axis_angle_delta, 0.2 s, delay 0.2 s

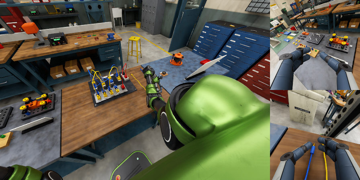R 397 -589 70, -82 25 -51, 6 93 36, 14, tips 0 -16 145, 12 15 146, -12 15 146. L 616 403 344, 75 49 -44, 34 -86 -38, 24, tips 0 21 146, 12 -20 147, -12 -20 146. Base. Head -38 48. Camera 97 -48 732, 52 -41 -75, -61 -79 0

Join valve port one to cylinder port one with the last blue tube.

right position: 0.0 0.3 -2.0; rotation: 0.55 -0.01 -0.84 0.2; gripper: 1.8; thumb: 0.0 -0.2 0.1; index: 0.0 0.2 0.1; middle: 0.0 0.2 0.1
left position: 0.0 -0.1 0.0; gripper: 2.5; thumb: 0.0 0.1 0.0; index: 0.0 0.0 0.0; middle: 0.0 0.0 0.0
base: 0.0 0.0 0.0
head: 0.1 0.0
